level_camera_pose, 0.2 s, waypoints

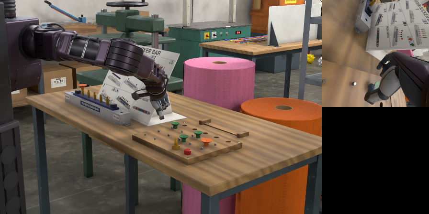R 0 485 1585, 29 96 5, -15 0 99, 25, tips 14 13 91, 13 65 91, 5 37 62, -8 34 55, -18 33 50. Base. Camera 550, 0 27 96, 100 0 0
R500621646529596505485500599025t500500500i500500500m500500500r500500500l500500500 B500500500

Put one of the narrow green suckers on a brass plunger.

R511624649529596505483500599025i500499500m500500499
